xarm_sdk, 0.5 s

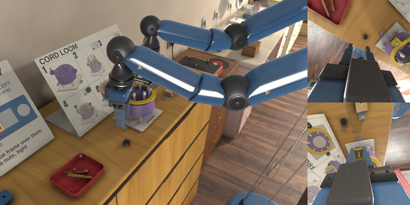R 678 3 1141, 0 1 -100, -94 34 0, 23. L 696 280 1171, 4 0 -100, 4 -100 0, 38. Camera 464 869 1676, 18 -80 -58, -97 -23 2
right.set_servo_cartesian([677.7, 3.2, 1141.3, 180.0, 0.6, -109.8])
right.set_gripper_position(212)
left.set_servo_cartesian([695.6, 280.1, 1171.3, 179.9, -2.5, 2.4])
left.set_gripper_position(345)

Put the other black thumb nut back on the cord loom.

right.set_servo_cartesian([677.7, 3.3, 1145.6, 180.0, 0.6, -109.8])
right.set_gripper_position(329)
left.set_servo_cartesian([695.6, 278.2, 1171.0, 179.9, -2.2, 2.4])
